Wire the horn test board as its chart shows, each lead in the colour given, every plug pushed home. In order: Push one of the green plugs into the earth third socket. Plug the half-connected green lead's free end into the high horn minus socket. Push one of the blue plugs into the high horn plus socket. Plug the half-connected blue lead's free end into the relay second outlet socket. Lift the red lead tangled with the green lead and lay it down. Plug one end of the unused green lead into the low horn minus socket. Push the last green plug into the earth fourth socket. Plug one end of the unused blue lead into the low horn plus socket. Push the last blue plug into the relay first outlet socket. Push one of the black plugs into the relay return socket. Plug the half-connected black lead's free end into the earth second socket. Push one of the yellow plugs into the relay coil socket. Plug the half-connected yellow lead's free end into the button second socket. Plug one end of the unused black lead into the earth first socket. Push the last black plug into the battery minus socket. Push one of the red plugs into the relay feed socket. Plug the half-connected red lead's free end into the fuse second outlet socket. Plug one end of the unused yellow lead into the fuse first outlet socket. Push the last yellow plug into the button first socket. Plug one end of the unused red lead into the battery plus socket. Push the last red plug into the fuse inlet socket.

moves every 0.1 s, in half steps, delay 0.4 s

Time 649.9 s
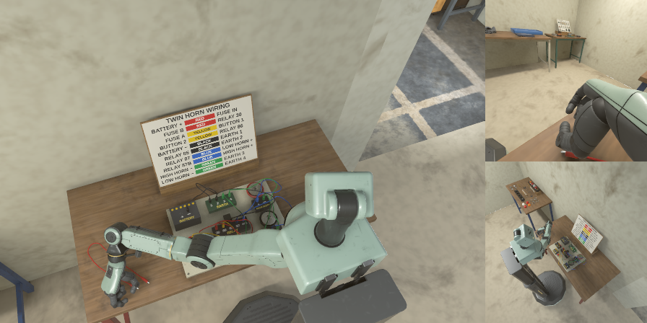C556 R406884357539588473444499417009t522536629i523577630m508552589r486549580e476817378

hold
hold
hold
hold
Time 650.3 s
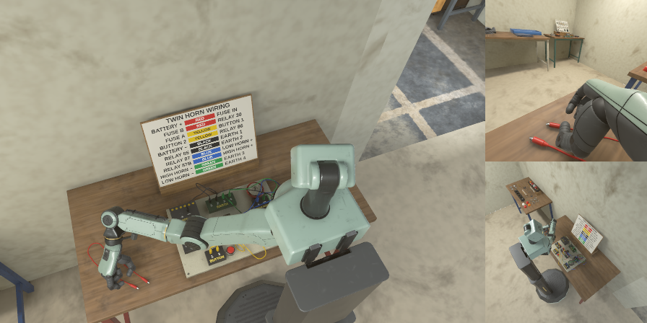C556 R402884368539588473444499417009t522536629i523577630m508552589r486549580e473817387

hold
hold
hold
R500504500
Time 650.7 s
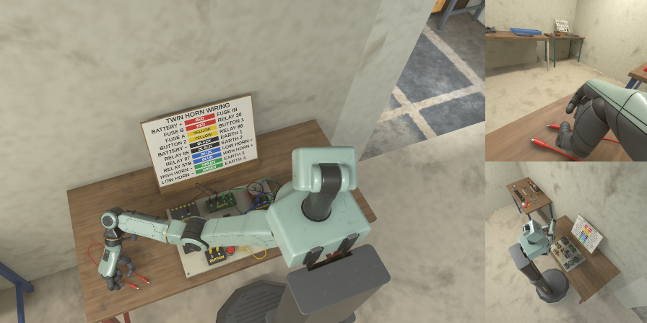C556 R402883367539588473444499417009t522536629i523577630m508552589r486549580e474817386

R500512500
R502518499
R501520497502502499500
R501516497
